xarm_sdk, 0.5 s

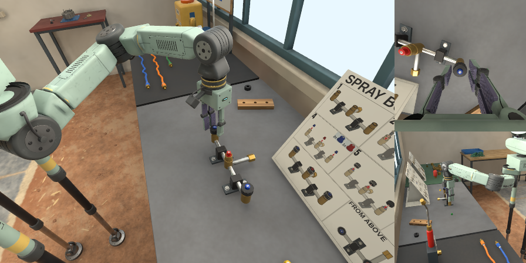R 706 -6 890, 0 0 -100, -41 91 0, 37. Base. Camera 575 -465 1313, 12 73 -68, 97 -23 -8
arm.set_servo_cartesian([705.8, -6.4, 889.9, 179.9, -0.2, -155.9])
arm.set_gripper_position(263)
base.move(0.0, 0.0, 0.0)

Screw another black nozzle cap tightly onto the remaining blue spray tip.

arm.set_servo_cartesian([705.6, -6.6, 890.0, 179.7, -0.1, -92.7])
base.move(-0.1, -0.1, 0.0)
